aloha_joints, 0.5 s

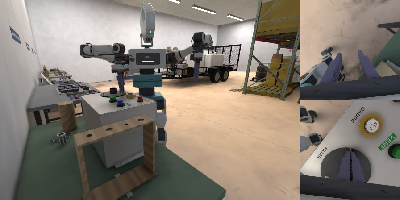R joints 107 46 -99 105 -78 90 -5, 446 -208 328, 0 -1 -100, 89 -45 0, 2. L joints 130 50 -122 97 -66 88 -69, 462 290 389, 0 0 -100, 95 -33 0, 47. Torso joints 396. Base. Camera 1362 -122 522, -95 10 -28, 11 99 -2
[2.272, 0.872, -2.128, 1.696, -1.145, 1.533, -1.212, 0.36, 1.862, 0.803, -1.731, 1.832, -1.366, 1.575, -0.088, 0.02, 0.396, 0.000, 0.000, 0.000]

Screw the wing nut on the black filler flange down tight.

[2.272, 0.872, -2.128, 1.696, -1.145, 1.533, -1.212, 0.36, 1.862, 0.803, -1.732, 1.831, -1.365, 1.574, -0.065, 0.21, 0.396, 0.000, 0.000, 0.000]
